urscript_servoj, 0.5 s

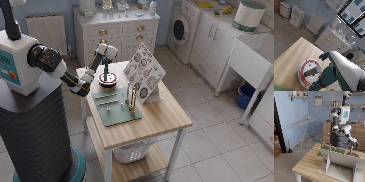R joints 26 7 99 32 -95 -35, 529 -196 169, 1 0 -100, 71 70 1, 96, tips 15 -10 124, 24 102 125, 7 102 125, -9 40 66, -21 40 59. Torso joints 428. Base. Camera -731 -965 1233, 70 28 -65, 44 -89 9
servoj([0.4536, 0.1288, 1.7255, 0.5668, -1.6565, -0.6045])
rq_move(0)
set_thumb([0.015, -0.010, 0.124])
set_index([0.024, 0.102, 0.125])
set_middle([0.007, 0.102, 0.125])
set_ring([-0.009, 0.040, 0.066])
set_little([-0.021, 0.040, 0.059])
set_torso([0.428])
set_base([0.000, 0.000, 0.0000])

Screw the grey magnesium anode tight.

servoj([0.5364, 0.1748, 1.6053, 0.7567, -1.7639, -0.8707])
rq_move(48)
set_thumb([0.015, 0.001, 0.125])
set_index([0.024, 0.092, 0.126])
set_middle([0.006, 0.092, 0.125])
set_ring([-0.010, 0.040, 0.066])
set_base([0.000, 0.000, 0.0002])
